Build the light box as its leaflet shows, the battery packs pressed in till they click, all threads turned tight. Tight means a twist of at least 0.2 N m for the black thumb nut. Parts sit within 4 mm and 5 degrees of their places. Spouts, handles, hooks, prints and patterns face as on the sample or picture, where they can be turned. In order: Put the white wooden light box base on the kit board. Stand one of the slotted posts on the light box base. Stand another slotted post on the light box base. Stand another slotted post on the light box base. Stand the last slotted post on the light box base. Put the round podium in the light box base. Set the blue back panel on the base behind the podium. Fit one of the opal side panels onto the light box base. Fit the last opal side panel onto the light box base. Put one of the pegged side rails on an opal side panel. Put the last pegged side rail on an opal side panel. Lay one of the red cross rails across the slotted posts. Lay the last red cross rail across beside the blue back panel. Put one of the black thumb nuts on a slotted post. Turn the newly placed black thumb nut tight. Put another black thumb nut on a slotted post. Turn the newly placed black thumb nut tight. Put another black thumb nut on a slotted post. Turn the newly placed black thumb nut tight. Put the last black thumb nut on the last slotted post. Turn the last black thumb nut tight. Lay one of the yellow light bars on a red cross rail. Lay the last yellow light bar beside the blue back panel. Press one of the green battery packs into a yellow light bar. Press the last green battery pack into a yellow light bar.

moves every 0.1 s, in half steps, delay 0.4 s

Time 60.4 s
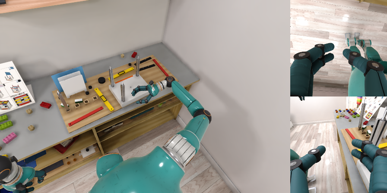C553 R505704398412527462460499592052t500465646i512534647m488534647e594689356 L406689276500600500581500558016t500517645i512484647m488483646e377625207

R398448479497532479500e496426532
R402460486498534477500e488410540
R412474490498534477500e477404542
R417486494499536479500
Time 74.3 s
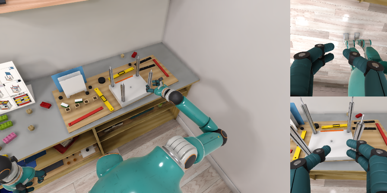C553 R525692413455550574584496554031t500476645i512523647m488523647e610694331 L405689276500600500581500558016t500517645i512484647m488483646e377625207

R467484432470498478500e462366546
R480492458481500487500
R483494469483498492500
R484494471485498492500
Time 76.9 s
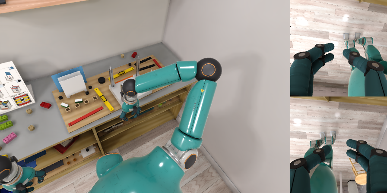C553 R497689355500600500579500561031t500475645i512523647m488523647e565599352 L406689276500600500581500558016t500517645i512484647m488483646e377625207

B512490488
B518485482
B523480476
B528476470
B533472465
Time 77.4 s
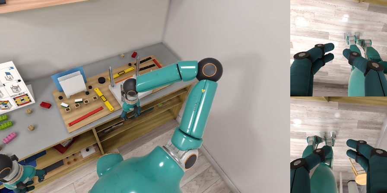C553 R498688356500600500580500560031t500475645i512523647m488523647e566599353 L406689279500600501582499557016t500517645i512484647m488483646e377625209

B536468461
B539465457
B542463455
B544461453
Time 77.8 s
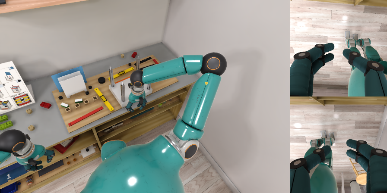C553 R505689370500600500584500554031t500475645i512523647m488523647e572599360 L408689300500600500586499551016t500517645i512484647m488483646e374625230

B544460452
B544461452
B543462454
B542463455
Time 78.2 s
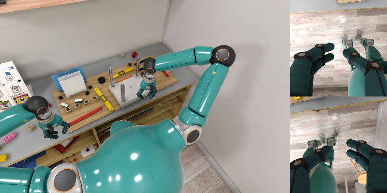C553 R520689392500600500590500543031t500475645i512523647m488523647e585599373 L415689335500600500592500539016t500517645i512484647m488483646e372625268

B539465458
B536468461
B532472465
B528476470
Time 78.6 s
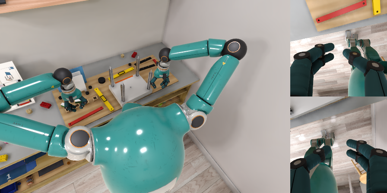C553 R540689413500600500595500530031t500475645i512523647m488523647e601599385 L427689372500600500597500526016t500517645i512484647m488483646e376625312

B523480476
B518485481
B512490487
hold
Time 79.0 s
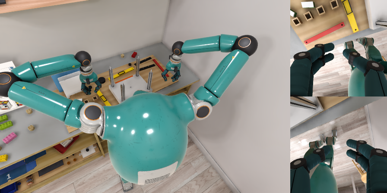C553 R558689428500600500598500519031t500475645i512523647m488523647e616599393 L441689399500600500599500515016t500517645i512484647m488483646e383625347

hold
hold
hold
hold
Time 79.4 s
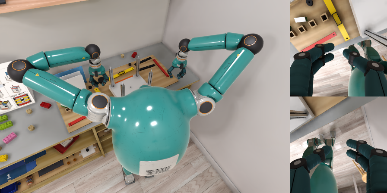C553 R567689434500600500599500514031t500475645i512523647m488523647e624599396 L448689411500600500600500510016t500517645i512484647m488483646e389625365

hold
E511500
E536500
E570500
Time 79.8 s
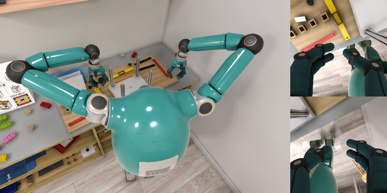C553 R566689433500600500599500514031t500475645i512523647m488523647e624599396 L448689410500600500600500510016t500517645i512484647m488483646e389625364

E602500
E623500
E627500
E615500
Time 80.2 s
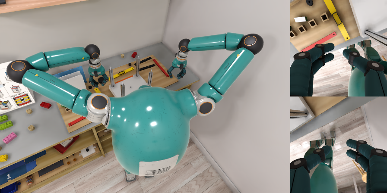C553 R566689433500600500599500514031t500475645i512523647m488523647e624599396 L448689410500600500600500510016t500517645i512484647m488483646e389625365

E587500
E552500
hold
hold
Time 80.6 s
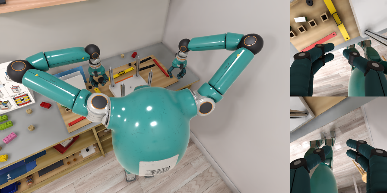C553 R566689433500600500599500514031t500475645i512523647m488523647e624599397 L448689410500600500600500510016t500517645i512484647m488483646e389625365

hold
hold
hold
hold
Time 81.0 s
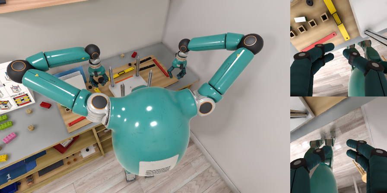C553 R566689433500600500599500514031t500475645i512523647m488523647e624599397 L448689410500600500600500510016t500517645i512484647m488483646e389625365

L498474511502494501500t500506500i500494500m500494500
L495452527502484501500t500515500i500486500m500486500
L489450561500468500500t500522500i500478500m500478500
L481462594498454499500t500526500i500474500m500474500
L476484617500446500500t500524500i500476500m500476500e527496563
L474508624502444501500
